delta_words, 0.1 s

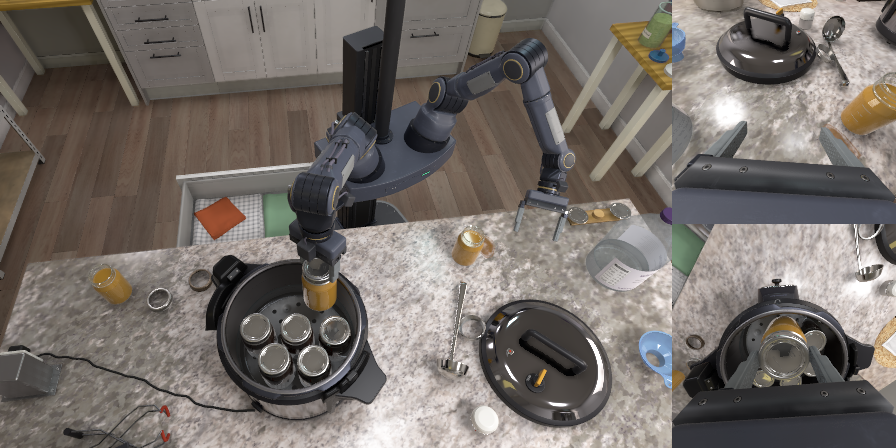R -41 802 439, -1 99 -11, 79 -6 -60, 70. L 598 1069 700, -23 66 -72, -95 0 31, 104. Base. Camera 1168, 0 82 57, 100 1 0

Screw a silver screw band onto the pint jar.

R down 24 near 6 tipaway 3 tipright 1 close 9 L right 0 tipaway 0 B500500500
